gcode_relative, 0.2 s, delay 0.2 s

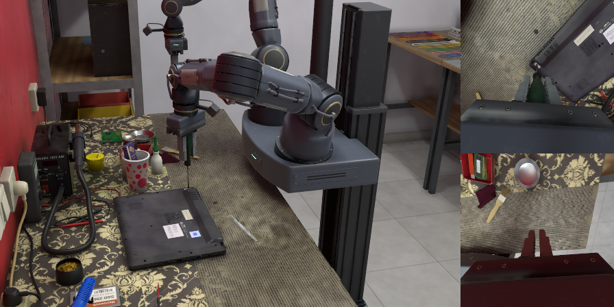R 342 -377 233, 0 0 -100, 0 -100 0, 8. L 378 86 130, 0 0 -100, 75 66 0, 26. Base. Camera 588 1452 747, -22 -89 -41, -97 23 1

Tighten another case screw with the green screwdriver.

T1 G91 G1 X0.0 Y0.0 Z0.0 A0.0 B0.0 C0.0 S8.8
T2 G91 G1 X0.1 Y0.8 Z0.2 A0.1 B0.1 C23.1 S0.0
